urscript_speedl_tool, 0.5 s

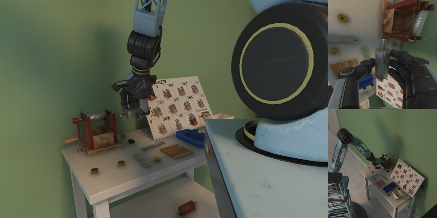R -116 181 809, -21 85 49, -49 -52 70, 33, tips 0 -29 176, 30 28 178, 0 28 178, -30 28 178. Base. Camera 1155, -1 22 98, 100 4 0

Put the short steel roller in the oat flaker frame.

speedl(in_tool([0.140, 0.184, 0.024, -0.53, 0.10, 0.04]), a=5)
rq_move(224)
set_thumb([0.000, 0.000, 0.000])
set_index([0.000, 0.000, 0.000])
set_middle([0.000, 0.000, 0.000])
set_ring([0.000, 0.000, 0.000])
set_base([0.000, 0.000, 0.000])
